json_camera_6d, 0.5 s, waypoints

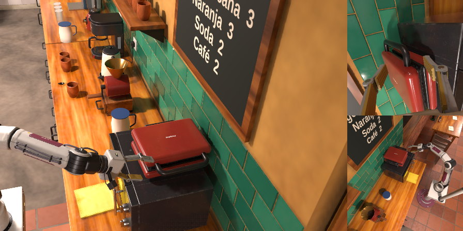R -115 205 1377, 74 18 64, -50 79 35, 83. Camera 1395, 7 -80 -60
{"arm": {"position": [-0.115, 0.205, 1.377], "rotation": [0.448, 0.584, -0.677, -0.497, 0.792, 0.354], "gripper": 0.083}}

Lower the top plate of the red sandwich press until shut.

{"arm": {"position": [-0.165, 0.189, 1.325], "rotation": [0.447, 0.585, -0.677, -0.504, 0.790, 0.349], "gripper": 0.090}}
